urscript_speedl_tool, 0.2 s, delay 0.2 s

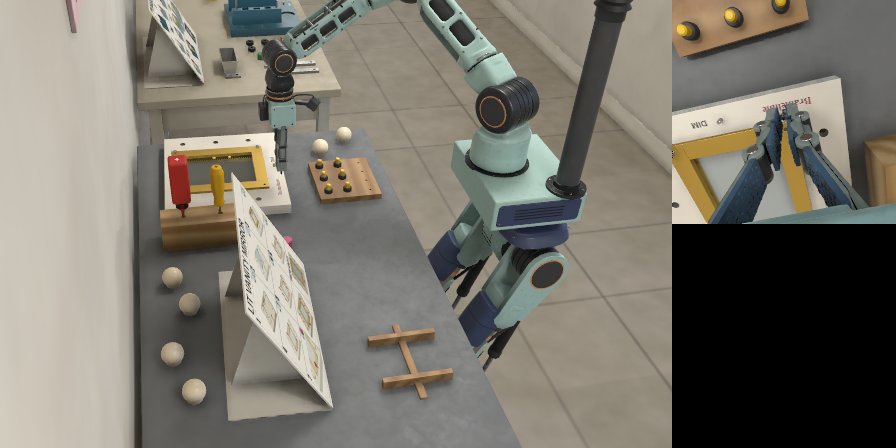R -103 1007 1616, 1 100 0, 22 0 -98, 8. Base. Camera 1109, 2 59 80, 100 -3 0

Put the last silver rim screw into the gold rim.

speedl(in_tool([-0.031, -0.004, 0.050, 0.00, 0.00, 0.00]), a=5)
rq_move(255)
set_base([0.000, 0.000, 0.00])
